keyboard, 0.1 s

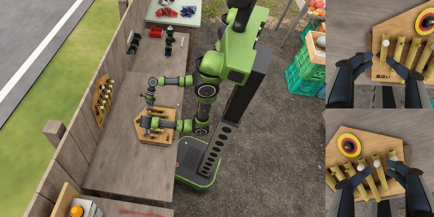R -52 1325 1031, 0 100 0, 31 0 95, 30, tips 0 -25 145, 12 23 147, -12 23 146. L -53 1313 805, 0 100 0, 16 0 99, 30, tips 0 24 146, 12 -23 146, -12 -23 146. Base. Camera 2225, 3 79 61, 100 -4 0

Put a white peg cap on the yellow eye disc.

R> d3 w27 e5
